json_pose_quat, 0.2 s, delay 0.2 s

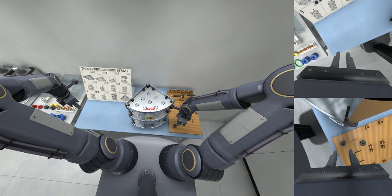R 300 -195 130, -1 0 -100, 96 -27 -1, 37. L 309 476 231, 0 0 -100, -50 -86 0, 20. Base. Camera 42 6 785, 55 4 -83, 8 -100 0
{"right": {"position": [0.300, -0.195, 0.130], "rotation": [0.003, -0.798, -0.602, 0.003], "gripper": 0.037}, "left": {"position": [0.309, 0.476, 0.231], "rotation": [0.001, -0.965, 0.261, -0.001], "gripper": 0.020}, "base": [0.000, 0.000, 0.000]}

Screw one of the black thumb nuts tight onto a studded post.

{"right": {"position": [0.299, -0.194, 0.063], "rotation": [0.001, -0.799, -0.601, 0.001]}, "left": {"rotation": [0.001, -0.965, 0.262, -0.001]}}
